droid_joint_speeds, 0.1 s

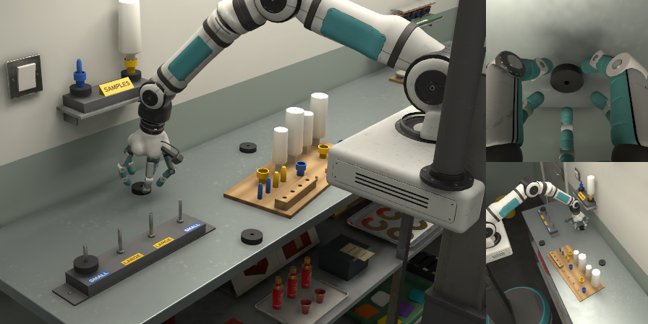R joints -13 64 72 -6 31 -18, 742 149 40, 23 0 -97, 79 59 18, 66, tips 0 -41 147, 39 -13 147, 24 33 147, -24 33 147, -39 -12 146. Torso joints 820. Base. Camera -490 1265 865, 57 -70 -42, -76 -64 4

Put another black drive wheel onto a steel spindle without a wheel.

[0.01, 0.14, -0.14, 0.00, 0.00, -0.01, 0.58, 0.000, 0.000, 0.000, 0.000, 0.000, 0.000, 0.000, 0.000, 0.000, 0.000, 0.000, 0.000, 0.000, 0.000, 0.000, 0.000, 0.000, 0.000, 0.00]
